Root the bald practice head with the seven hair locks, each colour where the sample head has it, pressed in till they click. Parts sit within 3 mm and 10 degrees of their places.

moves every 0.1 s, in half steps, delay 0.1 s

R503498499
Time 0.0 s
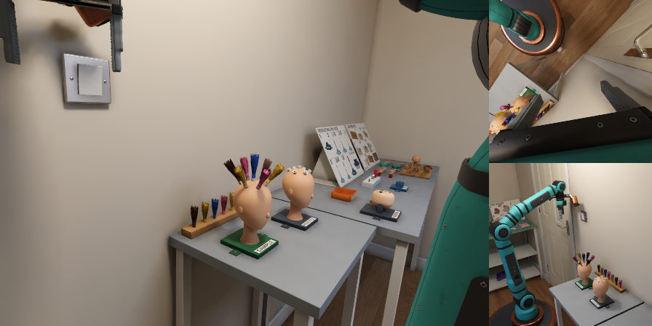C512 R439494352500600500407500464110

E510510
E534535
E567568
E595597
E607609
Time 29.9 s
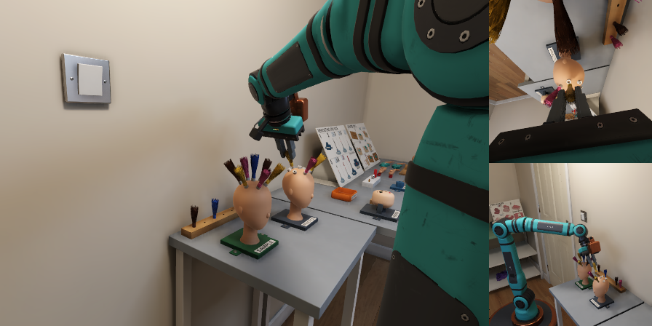C512 R534539454534581547419500559018

R507504502
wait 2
R500498497
hold
R502502499501498502500
R503508500501496504500
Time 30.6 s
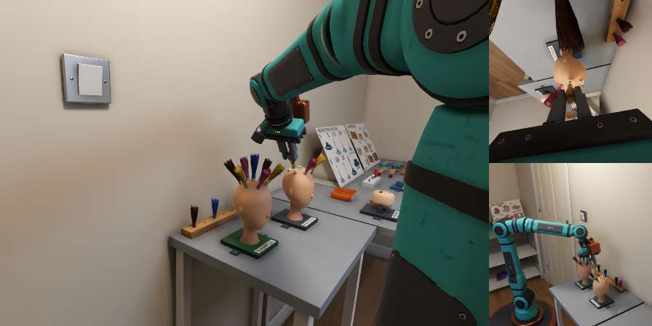C512 R535540454534581548419500559018

R505512504502496506500
R505514504
R506514505
R506514505
R506512505
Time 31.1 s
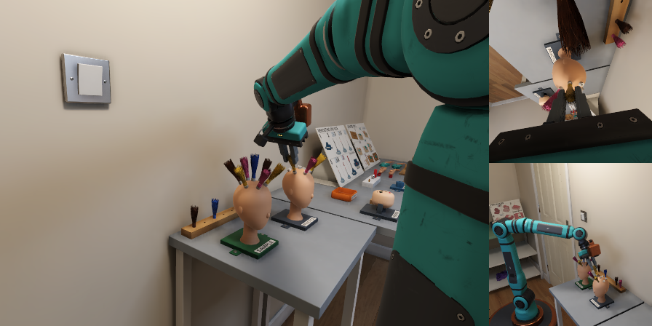C512 R536543455531581549418497557018

R506510505
R505508504
hold
R504506502
R502500499
R500496497
R499494496
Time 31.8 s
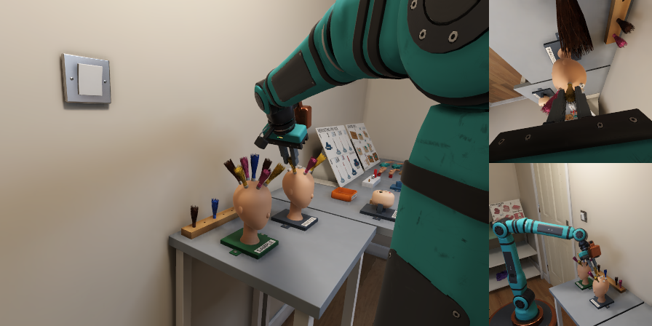C512 R536544456531581549418497557018

hold
hold
R499494496500500500522
hold
hold
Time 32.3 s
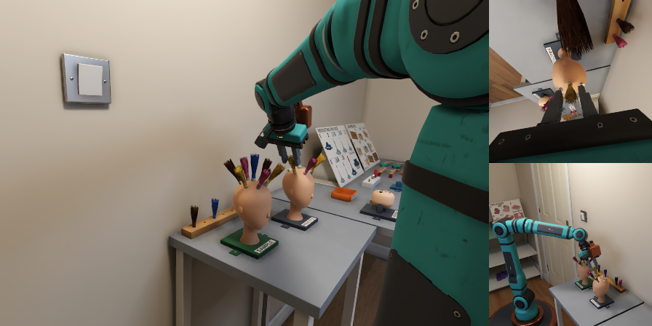C512 R536543456531582549418497557040

hold
R500496497
R496484491
R490472483
R475462476500498500500
R462456470498498501500
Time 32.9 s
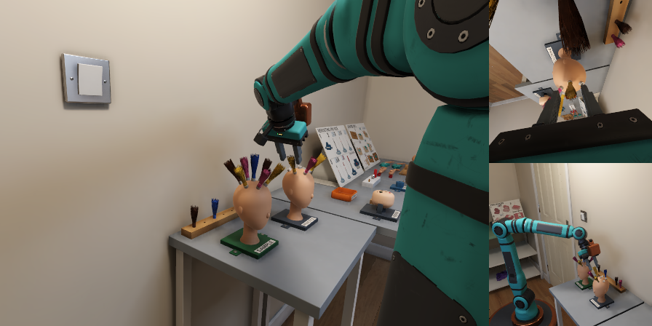C512 R534540454531582549418497557040

R438458470500496503500
R416460471498494504500
R392466470498490504500
R378470469496490505513
R369478469497488507500
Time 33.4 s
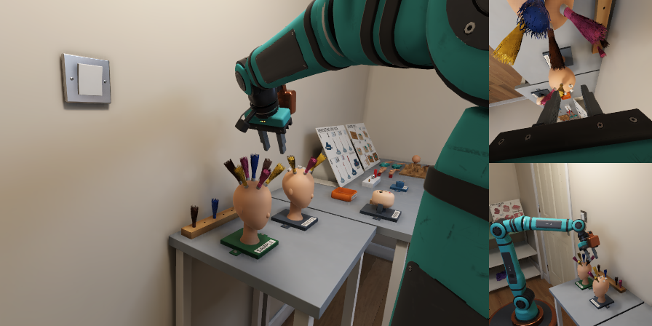C512 R517533448527583549416496554043

R367488471497488507500
R372500471498488508500
R378510475498488508500
R387526475498488508500
R398542477496488509500
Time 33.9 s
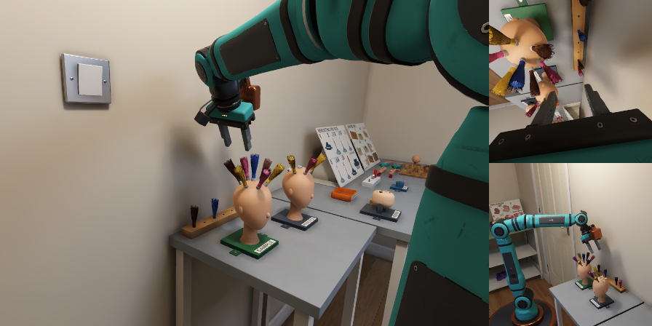C512 R492533443520584550412493547053

R409556474498490508500
R420568471498490510500
R433582464498488510500
R444594458499488512500
R457600454498488510500
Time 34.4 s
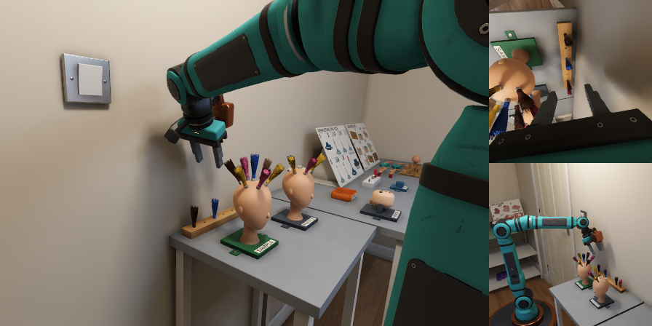C512 R476547437511586550409489540053

R465600456498488510500
R474592465498490510500
R483580474499492507500
R490562485
R495546493499496503500
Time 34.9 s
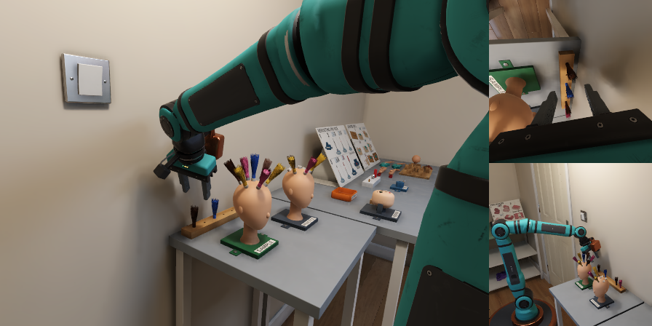C512 R470566431503587549407484534053

R497528499
hold
R500502500501500502500
hold
hold
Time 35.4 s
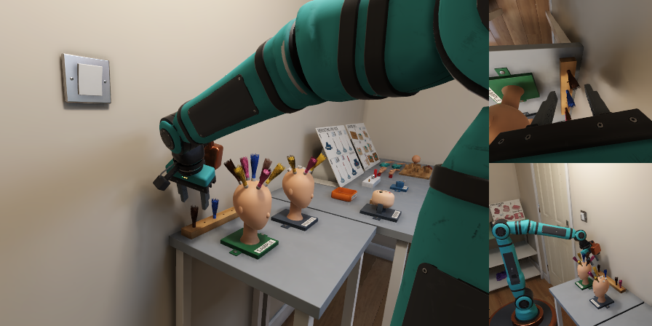C512 R470569431502587549407483534053

R501498497
R501506504
R502518512
R503530520
R504540524
R504538524
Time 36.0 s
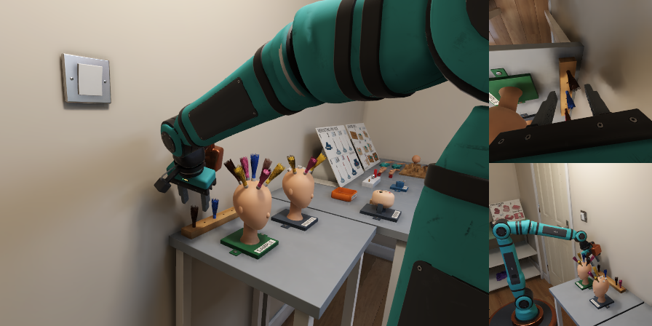C512 R470573433502587549407483534053

R505532519
R504522516
R503514509
hold
hold
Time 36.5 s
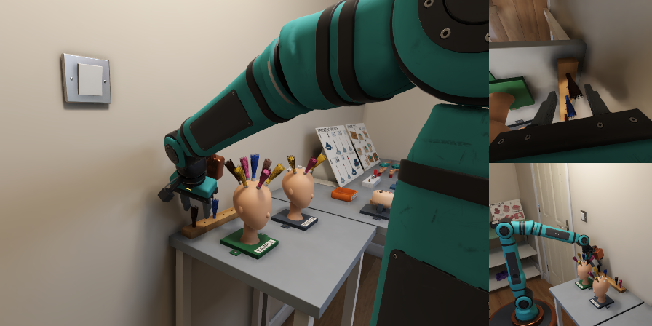C512 R471579437502587549407483534053

hold
R499498498500500500460
R499498498500500500460
R499498498500500500460
R502498499500500500477
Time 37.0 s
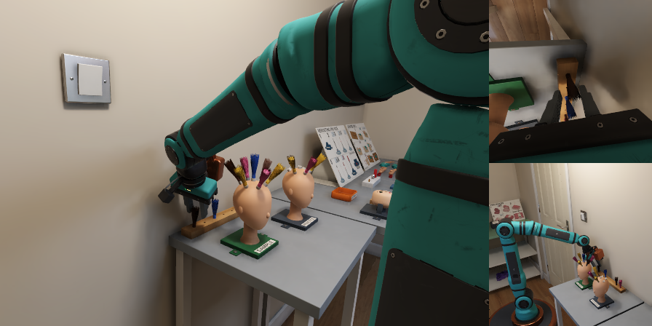C512 R471579437502587549407483534018

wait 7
R502498499
hold
hold
R502484499
R501468497
R501444491500502500500
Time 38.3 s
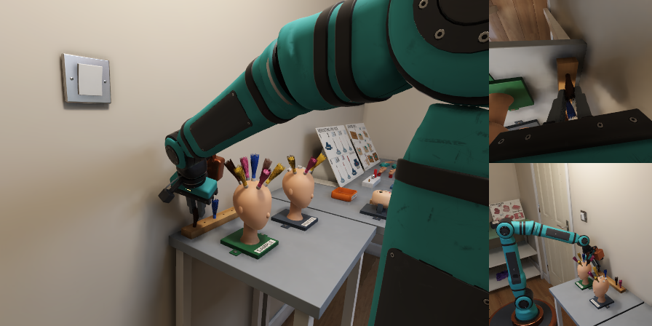C512 R471578437502587549407483534017

R503424484497502499500
R505408483495504498500
R506402487493504498500
R513408499491502499500
R524416512489502500500
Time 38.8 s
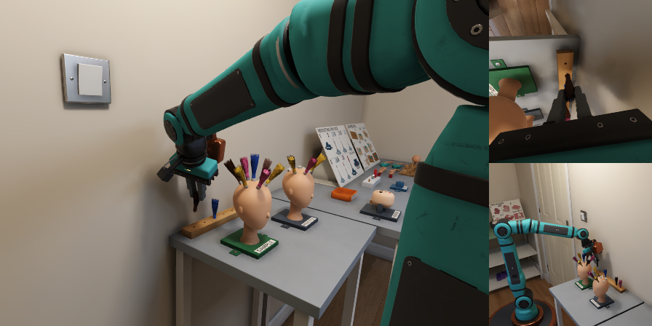C512 R471562435504588547408485536017

R540426531487500501500
R555436547484498504500
R573444563483496507500
R587450573481496507500
R600458579482496509500
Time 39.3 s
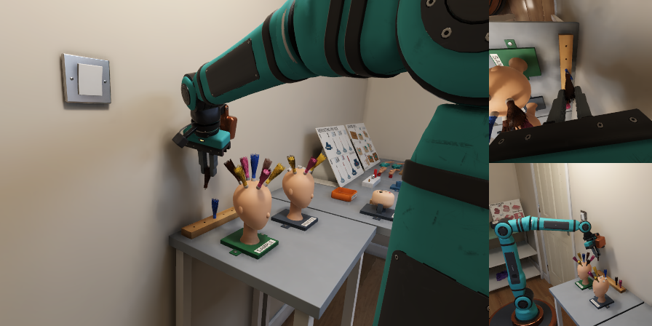C512 R481549443501593537408486536017

R606462577482496509500
R613470574482496509500
R617472568482496509500
R620478565482494509500
R621478563482494509500
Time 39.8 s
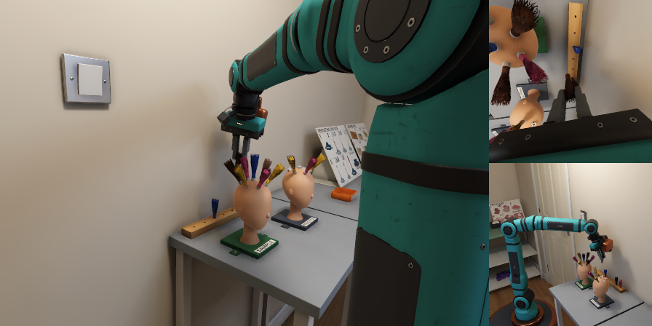C512 R502542458493597525408485535017

R622480562482494509500
R623480560482496509500
R625482560482496509500
R624482558482496509500
R619486556482496509500
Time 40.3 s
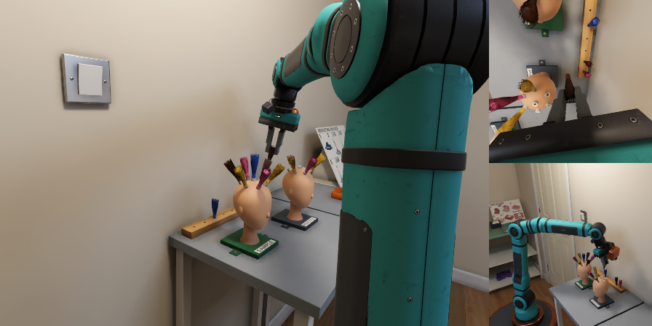C512 R527539471486598512408483534017

R616488553484494508500
R605492547486496507500
R593496538486496507500
R574504529489496506500
R556510518491496505500
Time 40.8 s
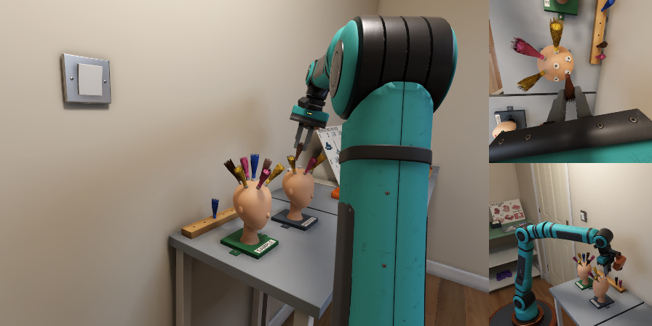C512 R549537481479598500408481533017

R534516505494498502500
R515518495496500501500
R504514492
hold
hold
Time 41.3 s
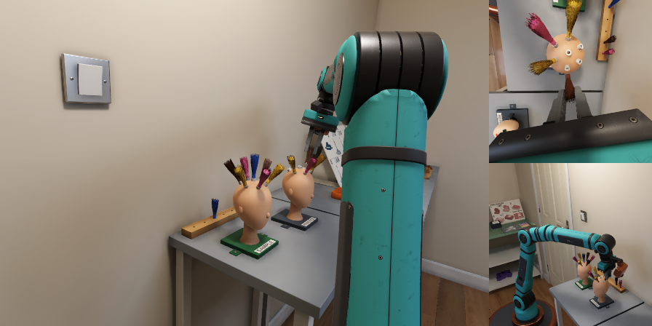C512 R555541482478597496408480533017

hold
R499498496
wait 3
R497496497
hold
R496496495
hold
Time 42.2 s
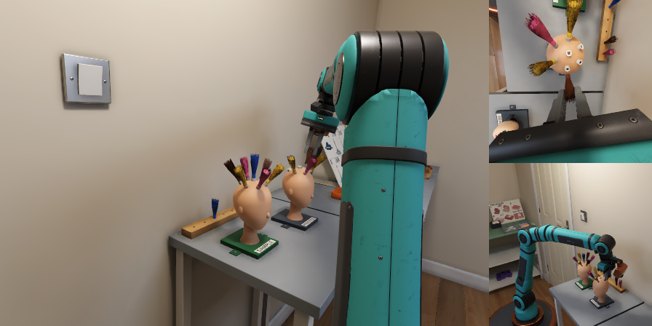C512 R554541482478597496408480533017

hold
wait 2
R494502494
R492506490
R490510489
R491510488
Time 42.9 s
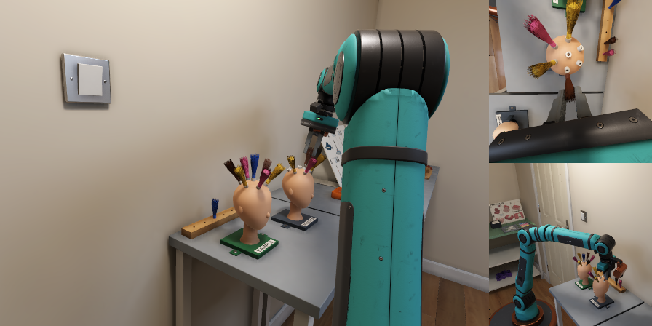C512 R554542481478597496408480533017

R492512490
R492512490
R493512492
R493512492
hold
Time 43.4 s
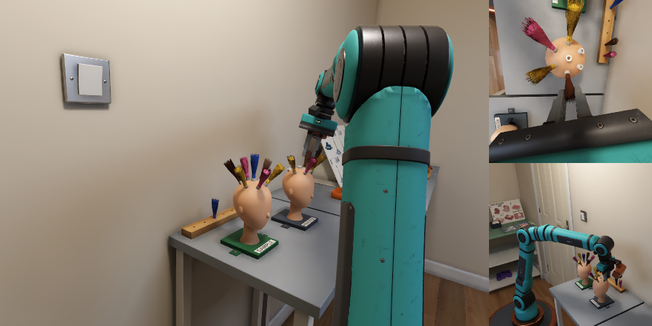C512 R553544480478597497408480533017

R495510493
R496504495
R499500496
R499496498
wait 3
R499494496500500500523
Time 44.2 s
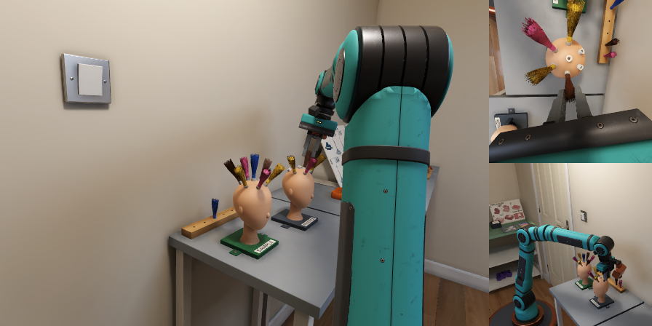C512 R553544480478597496408480533017

hold
hold
R499498498
R499496498
R502482499
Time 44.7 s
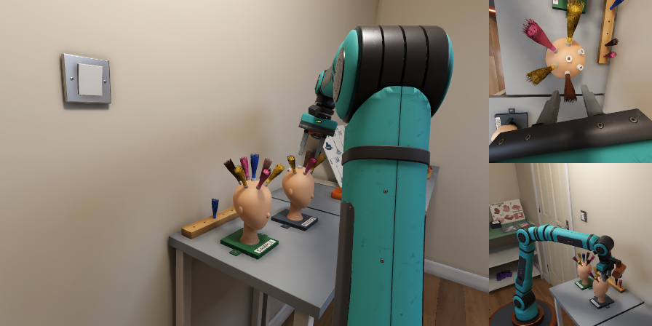C512 R553543480478597496408480533040

R504466499
R501456496
R492456490500502500500
R472464482500504500500
R451478475501508497500
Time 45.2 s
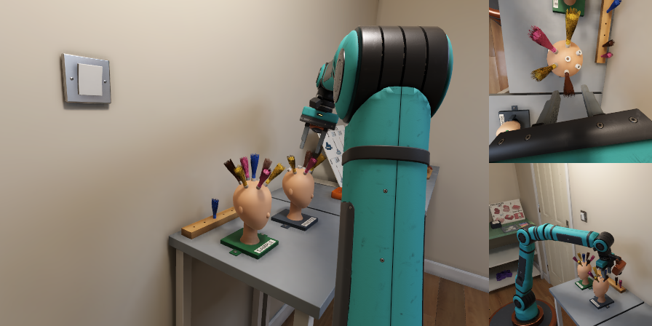C512 R552537479478597496408480534040

R425498470503510497500
R404518468503512497513
R388536467505514496500
R381552469505516496500
R380564470505516496500
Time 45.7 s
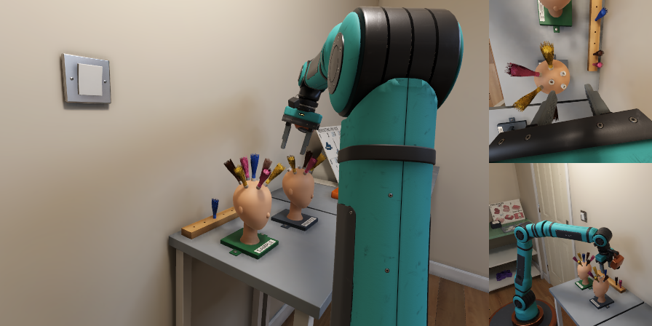C512 R534541474480598500411482541053

R382574469505516497500
R387582469505516497500
R390586467505516497500
R393590467505514497500
R395590466505514497500
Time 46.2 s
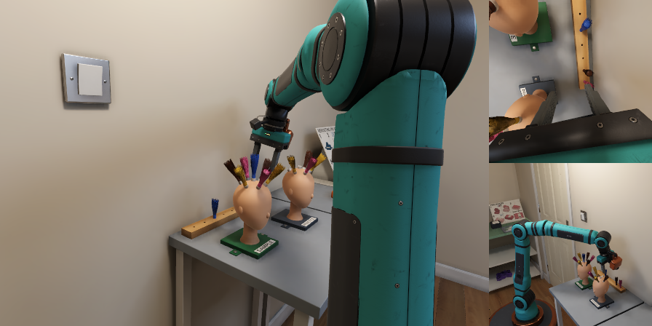C512 R511558468483598505415483550053

R401588466504514500500
R406582466504512500500
R419570467503510498500
R429556470503508498500
R445538473
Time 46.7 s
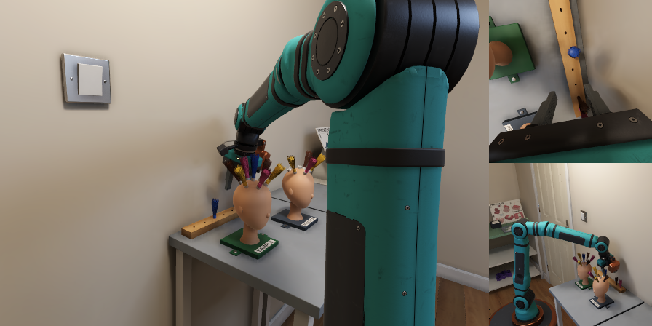C512 R493574462486599510419483557053

R459526477
R477512485500502500500
R489504491
hold
hold
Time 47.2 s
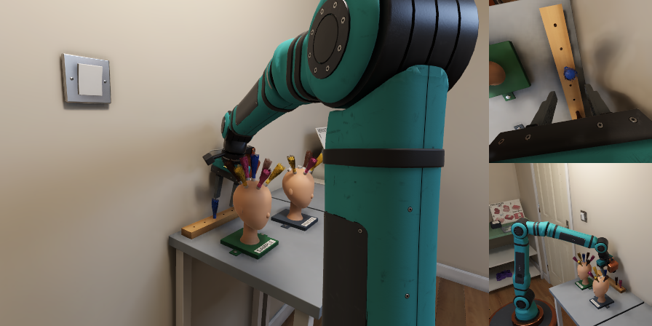C512 R487577459486599510420483558053

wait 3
R502498499
hold
hold
R495504489
R485508479
R478514469
R475514466
R479514471
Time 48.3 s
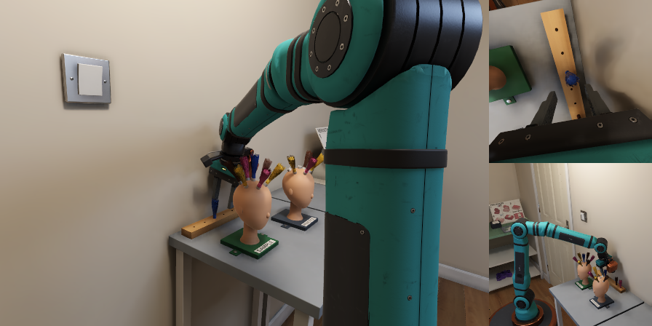C512 R485579456486599510420483558053

R482510476
R489506485
R495502489
R498500494
hold
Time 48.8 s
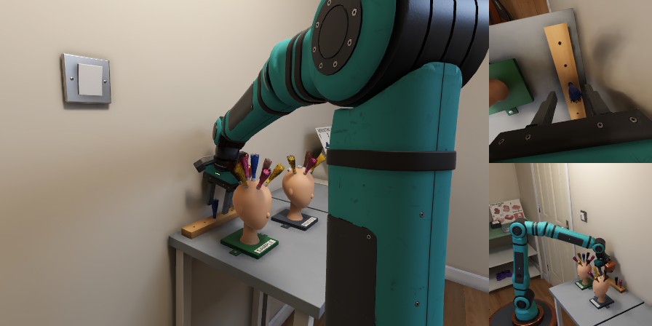C512 R482581452486599510420483558053

hold
R500498497501500502460
R500498497501500502460
R500498497500500500460
R500498500500500500500
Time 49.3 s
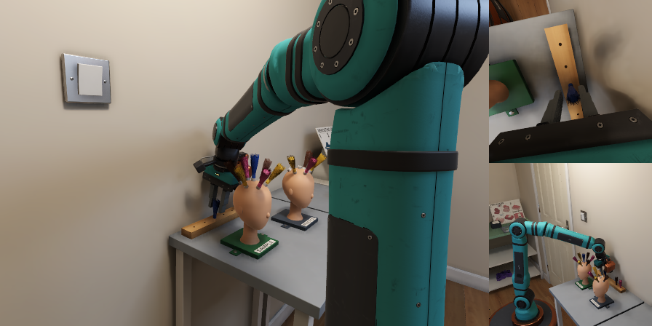C512 R482581452486598510420482558019

R500498500
hold
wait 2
R500486497
R503474500
R514472509
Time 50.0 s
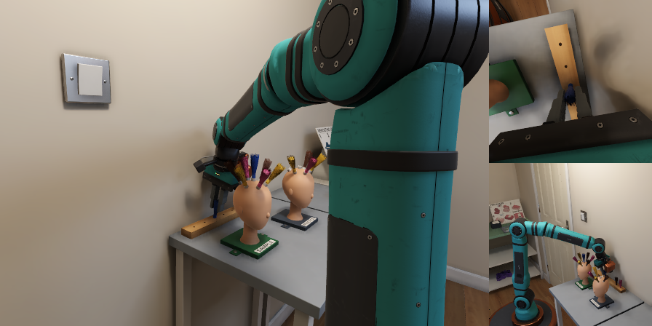C512 R482580452486598510420483558018

R529478523
R549484536498500501500
R563482546496498501500
R576466546
R586448543496498498500
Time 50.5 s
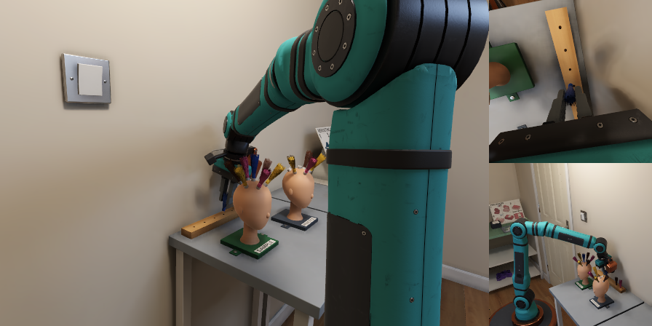C512 R491576459485599508420483558018

R596426534496500495500
R602410528497500492500
R602400522496500491500
R603396519496500491500
R603396517495500489500
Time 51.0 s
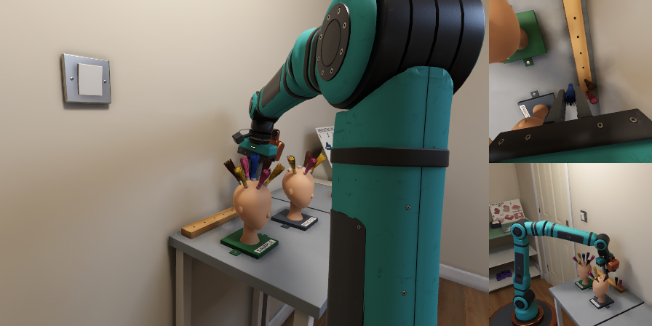C512 R511559466489599506419488558018

R605398513495500489500
R605402508495500489500
R603408507496500491500
R598422503496500491500
R589438500496500491500
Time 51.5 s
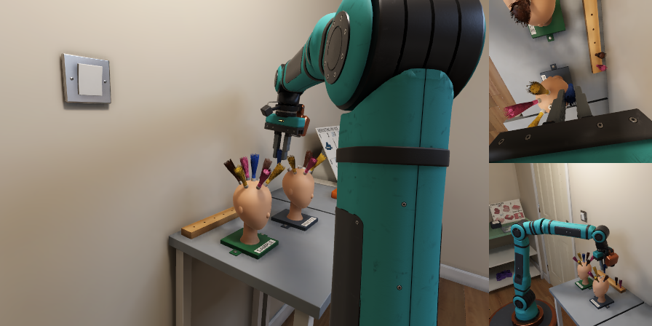C512 R532540468495600502419495558018

R576460497
R561478496497502492500
R541498495
R524512495
R512514496499500498500
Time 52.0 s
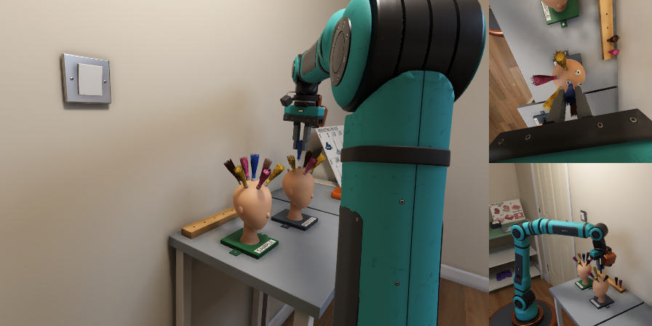C512 R544536468500600500419500559018

hold
hold
R498498497
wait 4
R496496498
hold
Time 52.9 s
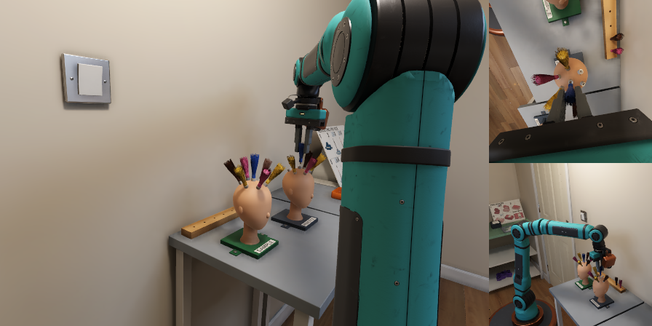C512 R545538468500600500419500559018

hold
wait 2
R499504496
R498508494
R498512494
R498514497
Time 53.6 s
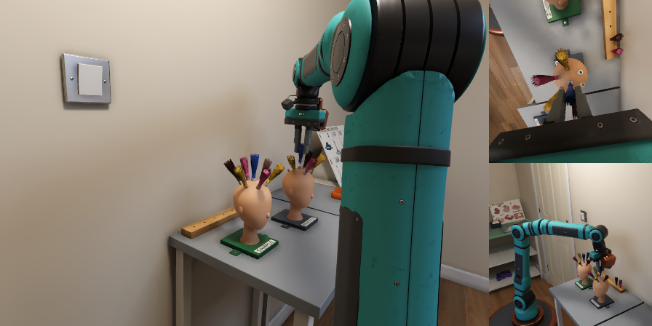C512 R545539467500600500419500559018

R498514497
R499516498
R498514497
R498512497
hold
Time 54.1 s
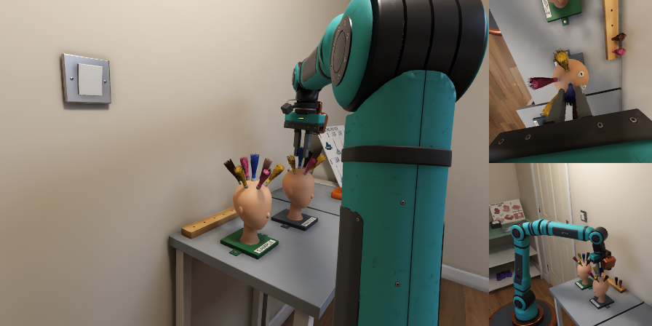C512 R544541467500600500419500559018

hold
R499506498
R499500498
R499496498
R498494497
hold
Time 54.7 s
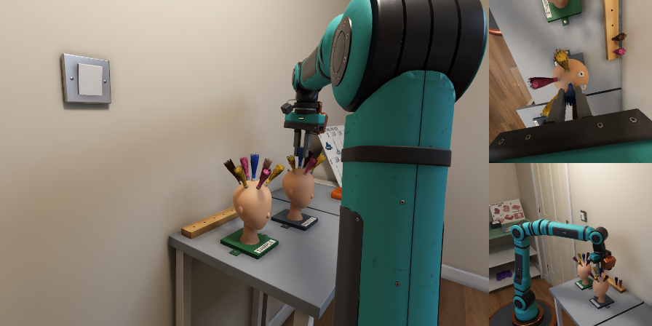C512 R544541467500600500419500559018

hold
R499494496501500502522
hold
hold
hold
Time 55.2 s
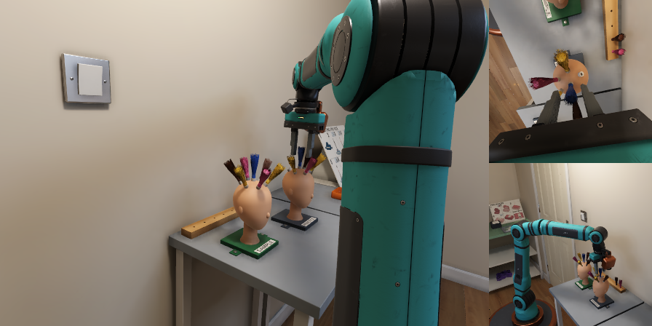C512 R544540467500600500419500559040

R499496498
R499484498
R497468500
R493454500502498499500
R484446502504498499500
R469452508509496496500
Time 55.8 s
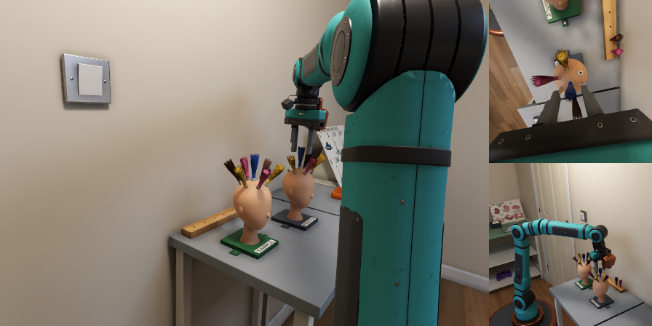C512 R544536468500600500419500558040

R456460514514494495500
R444478521517492496500
R436496523519492496513
R430522526524490496500
R424546527528488496500
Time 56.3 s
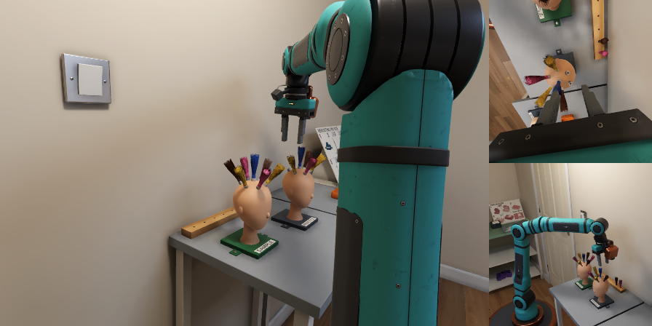C512 R535531472502599510416496555053

R420568528530488495500
R418586527533488496500
R420596526533486497500
R423602523533486497500
R432600521530486497500
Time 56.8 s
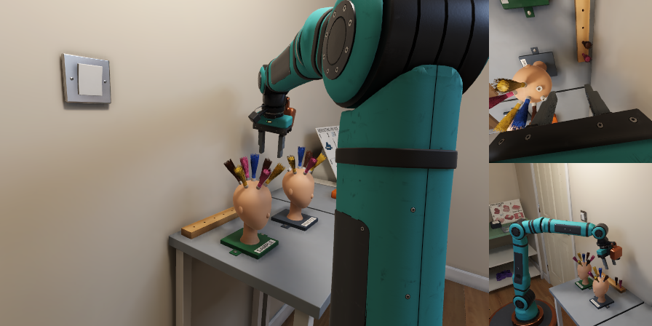C512 R519546477504595531412489546053

R437596518528488497500
R453584513523488498500
R465574511520490500500
R480558509515492500500
R488544507
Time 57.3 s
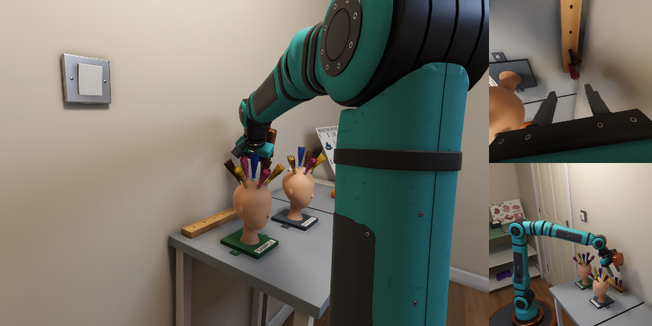C512 R508564481502588547408483536053

hold
R498512501
hold
hold
hold
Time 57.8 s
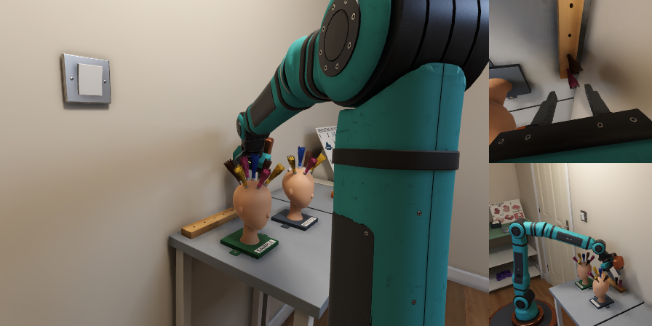C512 R507569482501587549408482534053

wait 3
R502496499
hold
hold
R501498497
hold
hold
R500510506
R500524513
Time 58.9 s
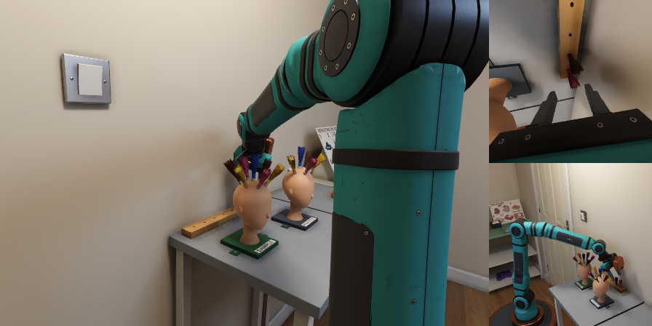C512 R508569482501587549408482534053

R501538521
R502542523501500497500
R501536521
R501528515
R501518508
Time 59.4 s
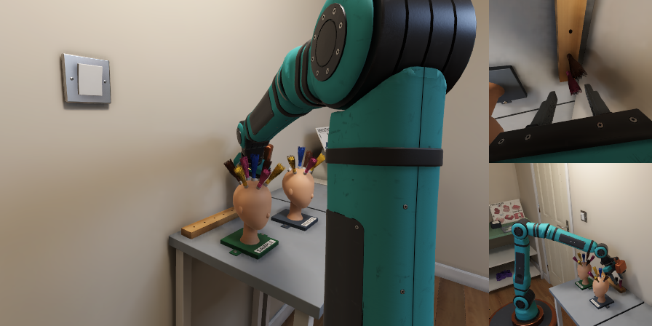C512 R508577486502587549407483534053

R500510504
hold
R500500500
hold
R501496497500500500460
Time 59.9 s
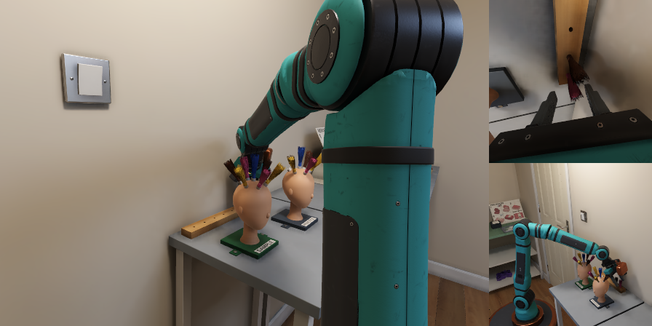C512 R508579488502587550407483534053

R499496498500500500460
R499496498500500500460
R499498498500500500468
hold
hold
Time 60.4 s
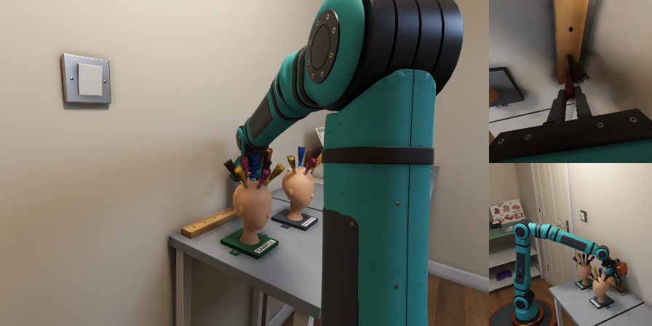C512 R508579487502587550407483534017

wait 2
R501484497
R503468497
R513444495495496498500
R526426495487494494500
R542416493476490487500
R553412494469486484500
